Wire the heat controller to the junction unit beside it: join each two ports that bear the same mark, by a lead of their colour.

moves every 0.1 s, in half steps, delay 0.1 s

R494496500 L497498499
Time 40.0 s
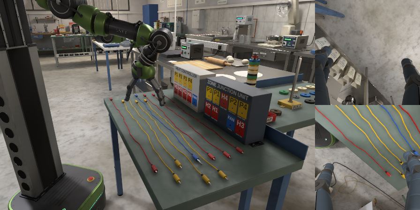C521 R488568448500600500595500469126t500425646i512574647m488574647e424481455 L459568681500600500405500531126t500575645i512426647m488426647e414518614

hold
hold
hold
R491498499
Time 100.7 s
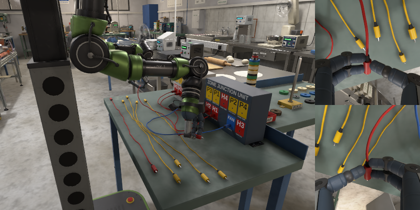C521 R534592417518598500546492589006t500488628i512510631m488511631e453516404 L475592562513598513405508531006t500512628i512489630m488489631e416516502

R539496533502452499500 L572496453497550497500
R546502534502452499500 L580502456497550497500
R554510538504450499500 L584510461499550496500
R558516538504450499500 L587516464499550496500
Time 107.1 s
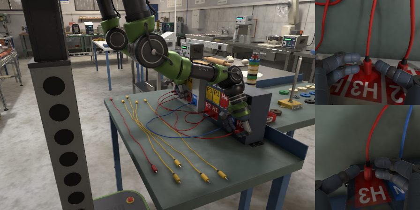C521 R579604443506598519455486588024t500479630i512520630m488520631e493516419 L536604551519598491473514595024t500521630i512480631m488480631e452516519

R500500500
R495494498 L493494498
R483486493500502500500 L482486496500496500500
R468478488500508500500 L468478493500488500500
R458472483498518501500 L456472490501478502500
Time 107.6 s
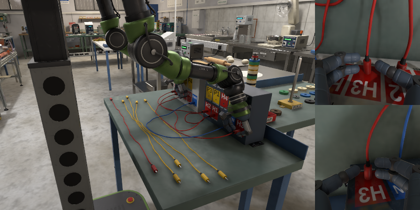C521 R579604443506598519455486588024t500479630i512520630m488520631e492517418 L536604551519598491473514595024t500521630i512480631m488480631e451517518

R448470480497526499500 L444472492501466502500
R443470478497534499500 L435472496503456503500
R436474476497538499500 L425474499503452503500
R431478474498540501500 L418476502503450503500
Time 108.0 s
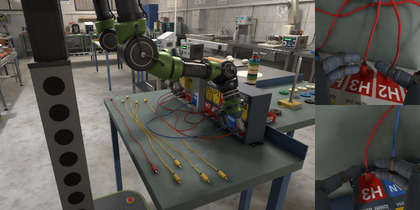C521 R571599440508598517466487593024t500479630i512520630m488520631e484518415 L528599550519598495457513589024t500521630i512480631m488480631e444518516

R426482471496540501500 L411480507501448502500
R423484468496540501500 L407482508501448502500
R421486469496540501500 L402486512501448504500
R418490468497540499500 L399490515503450503500
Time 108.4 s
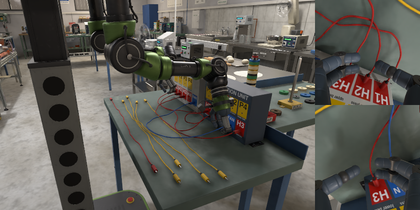C521 R560596436512598513488489599024t500479630i512520630m488520631e475519412 L514596551519598501433512573024t500521630i512480631m488480631e434519514

R418492466497540499500 L396494518503450503500
R415496465497540499500 L392496520503450503500
R415498465498540501500 L390498520501448504500
R415502465498540501500 L389502521501448504500
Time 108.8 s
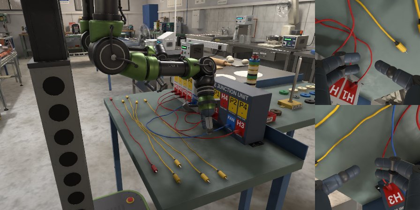C521 R547594430515599508511490599024t500479630i512520630m488520631e464518407 L497594553516598508415510552024t500521630i512480631m488480631e424518511

R415506465498540501500 L389504523501448504500
R415508465496542501500 L391508522503448503500
R415510465496542501500 L392510524503448503500
R417512464496540501500 L392512524503450503500
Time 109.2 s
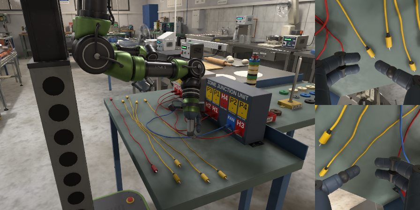C521 R533595424516599504533491594024t500479630i512520630m488520631e455516402 L479595557512599513403508525024t500521630i512480631m488480631e417517505

R419514463497540499500 L394514525503450503500
R421516465497540499500 L396514525503450503500
R424518466498540501500 L400518523503448503500
R428520466498540501500 L404520522503448503500
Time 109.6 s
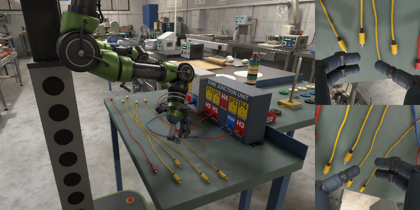C521 R520597418517599498554492584024t500479630i512520630m488520631e447514398 L462597562506598516400507496024t500521630i512480631m488480631e415516498

R430522466498542501500 L406522521503454503500
R430524466496544501500 L407524519501464504500
R432528465496546501500 L409528518501476504500
R437530465496546499500 L416530513
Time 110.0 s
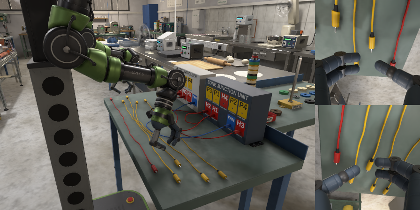C521 R508601413516599493572493569024t500479630i512520630m488520631e440511396 L446601566500598519405506470024t500521630i512480631m488480631e419515492

R446530468497542499500 L428530511501494502500
R456526473497538499500 L441526506
R469522479498530501500 L457522505
R480516486498524501500 L471516502
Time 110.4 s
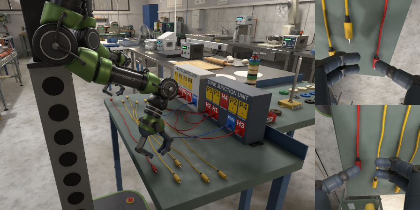C521 R498606407514598487587494549024t500479630i512520630m488520631e435509397 L433606568499598518407505464024t500521630i512480631m488480631e424515489

R490510491 L483510500
R496506495500508500500
hold
L500500500
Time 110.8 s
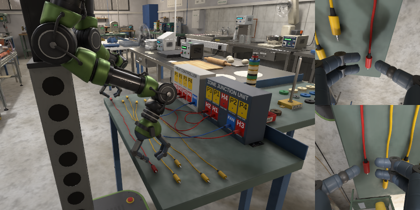C521 R496608405512598485592495540024t500479630i512520630m488520631e434509400 L429608568498598519407505464024t500521630i512480631m488480631e426515489

hold
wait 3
L503500501
hold
hold
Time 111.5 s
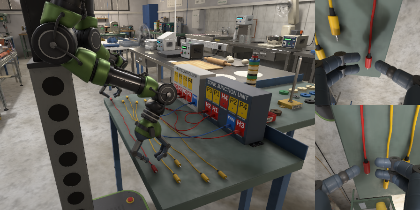C521 R496608405512598485592495539024t500479630i512520630m488520631e434509400 L429608568498598519407505464024t500521630i512480631m488480631e426515489

hold
hold
R501500496 L497502503
R502504493 L496504506
R503510490 L493510511
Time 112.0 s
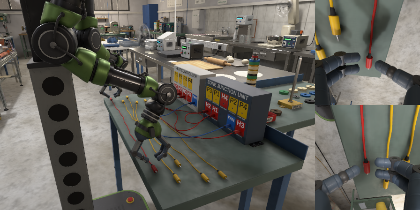C521 R496608405512598485592495539024t500479630i512520630m488520631e434509400 L429608568498598519407505464024t500521630i512480631m488480631e426515489

R504516488500498500500 L494516513
R504522488 L494524513500498500500
R504528488 L493528511
R504528492 L495530508
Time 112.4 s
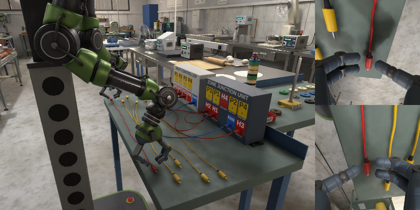C521 R496611403512598486592495540024t500479630i512520630m488520631e434509402 L428611570498598519407505464024t500521630i512480631m488480631e427516491

R502526493 L496526506
R501518496 L499518504
hold
hold
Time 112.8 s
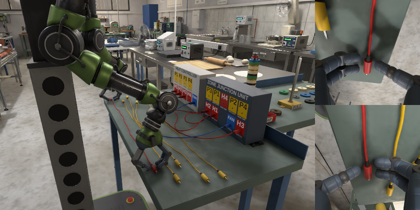C521 R497614402511598485592495540023t500480629i512520630m488520631e436510404 L427614571498598518407505463023t500520628i512480631m488480631e428516494

hold
Rt500502501i500496500m500495499 Lt500498501i500504500m500504500
Rt500503501i500495500 Lt500497501i500505500m500505500
Rm500495499 Lm500505500
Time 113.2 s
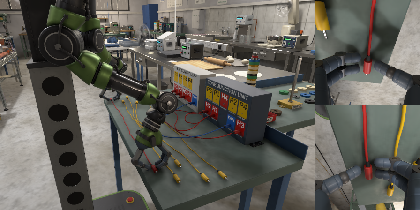C521 R496615402511598485592495540019t500482628i512519630m488518631e436510404 L427615571498598518407505463020t500519628i512482630m488481631e428516495

Rt500503501i500496500m500495500 Lt500497502i500504501m500505500
Rt500503502i500496501 Lt500497502i500504501m500505500
Rt500503502i500496501m500496501 Lt500497502i500504501m500505500
Rt500498502i500496501m500500501 Lt500496501i500505500m500505500
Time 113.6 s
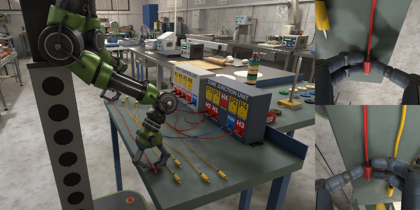C521 R497615402511598485592495540010t500486628i512513630m488513631e436511404 L427614571498598519407505463011t500514628i512487630m488487631e428517495

Ri500495501 Lt500499500i500501500m500501499
Rt500501500i500499500m500498499 Lt500496497i500503498m500504497
Rt500505498i500498499m500495497 Lt500493495i500506497m500506496
Rt500509495i500496497m500492496 Lt500492495i500506497m500507496
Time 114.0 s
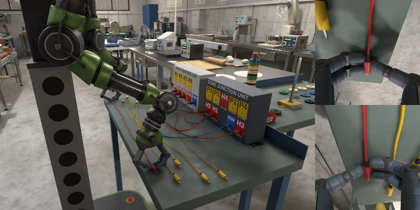C521 R497614402512598485592495540009t500486629i512510630m488512631e436511404 L428615572498598519407505464008t500513628i512488630m488488630e428517495

Rt500510495i500495497m500492496 Lt500492496
Ri500494497 Li500506498
Rt500508496
Rm500492496
hold
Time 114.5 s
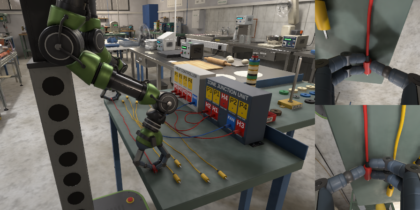C521 R497615402512598485591495540006t500488627i512510629m488511630e436511404 L428615572498598519407505463006t500512627i512489629m488489630e428517495

hold
R500492500 L499492498
R503482501 L501484497500502500500
R510470505500492500500t500506497i500495498m500493497 L508478499500510500500t500495498i500505498m500506497
R519460510502482499500t500505497i500496498m500494497 L520478501499520498500t500496499i500504498m500505498
R530450519502468499500 L540478498499532498500
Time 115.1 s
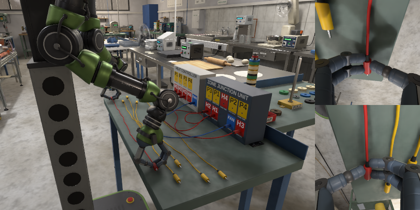C521 R498612403512598486591495542006t500488628i512511630m488511631e436510404 L428613571499598519406505466007t500512628i512489630m488489630e428516494

R541442530502460499500t500505498 L557478494499540498500
R551438541502454499500 L576478486499546498500t500494497i500505498
R557440552502452499500 L589478476499548496500
R562444561504452499500 L602480470499548496500m500506497
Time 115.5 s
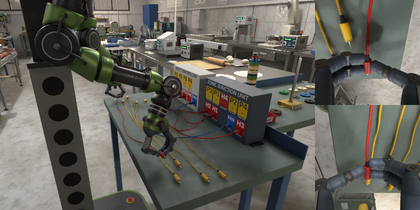C521 R504602408515598490579494561006t500488628i512510630m488511631e436510399 L438609570503598518401506488007t500512628i512489630m488489630e424516492

R566448565504452499500 L612484462499548496500t500493496i500506497m500507497
R569452573504454499500 L618486455499548496500t500492495i500507496m500507496
R570456577502454499500 L622488450499548496500m500508496
R571462579502454499500 L625490446497546497500
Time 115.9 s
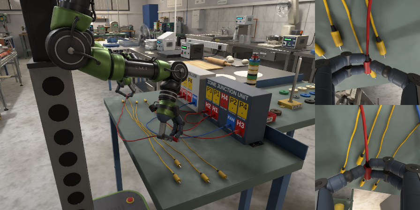C521 R515594419518598496560492580006t500488628i512510630m488511631e443512395 L456606564509598516401507515006t500512628i512489630m488489630e416515494

R571466579502456499500 L626492444497544497500t500492496
R571470579504456499500 L626492444496544495500
R569472579504456499500 L626494444496544495500
R569476579504456501500 L626494444496544495500
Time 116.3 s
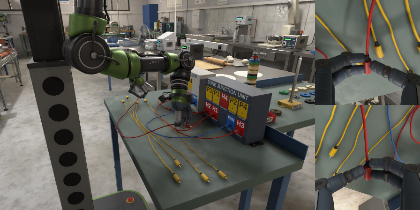C521 R527588432518598502538491592006t500488628i512510630m488511631e454515397 L477605555514598512408508539006t500512628i512489630m488489631e414516503

R568478577504456499500 L626496444497544497500
R569480579504456499500 L626496444499544496500
R568482577504454499500 L626496444499546496500
R566484576504454499500 L623496445499548496500
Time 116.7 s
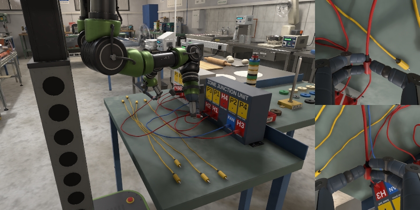C521 R539585445517598508514489598006t500488628i512510630m488511631e464518403 L498604546518598507421510561006t500512628i512489630m488489631e422518511

R564486572504454499500 L618496449497548497500
R560488568504452499500 L609498454497548497500t500494497i500506497m500507496
R558490560502452499500 L598498460497548497500t500493496i500507496
R550492550502454499500 L585498470497546497500t500494497i500506497
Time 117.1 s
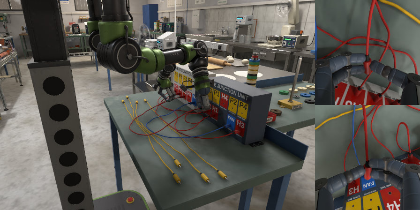C521 R550583457514598514487488598006t500488628i512510630m488511631e473519410 L518604537520598500441512580006t500512628i512489630m488489631e434519514

R545492541503456497500 L571498479499544496500t500495498i500505497m500506497
R536494530503462497500 L553498487499540496500
R527496522504466499500 L538498493499534496500
R517498513502476499500 L525498498499526498500
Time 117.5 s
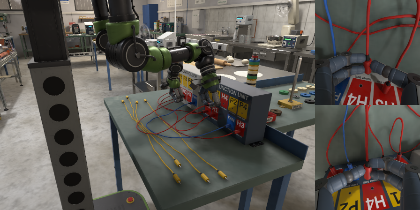C521 R557582464511598518464487592006t500488628i512510630m488511631e478518415 L529604534520598494462513592007t500512628i512489630m488489631e443518514

R511498507502482499500 L515498501499518498500
R505498502
hold
hold
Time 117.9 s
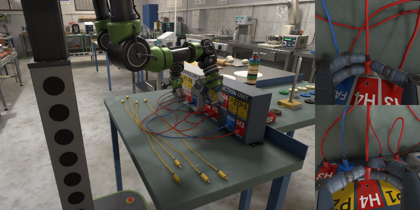C521 R559582465509598520455486588006t500488628i512510630m488511631e479518415 L532604534520598492472514595007t500512628i512489630m488489631e444518515

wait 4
L497498499
hold
hold
hold
R505504502t500508496i500495498m500493497 L504500501500502500500t500493496i500506497m500507496
R512508504500498500500t500512492i500491495m500489494 L512500504500504500500t500488492i500510494m500511493
R520512508t500514490i500489494m500487493 L520500508t500486490i500512493m500513492
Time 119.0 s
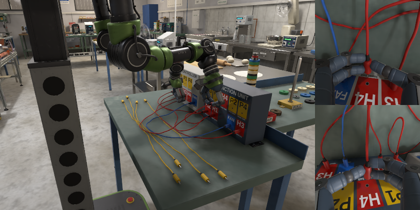C521 R559582466509597520454486588006t500488628i512511630m488511631e479518415 L532604534521598492472514595007t500512628i512489630m488489631e444518515

R522512509499498498500t500514490i500488493m500486492 L523500511499504503500t500486491
R525508510 L525498510499504503500
R525504510t500511494i500490494m500488493 L525498510
R522500509t500508496i500492496m500490494 L522498509
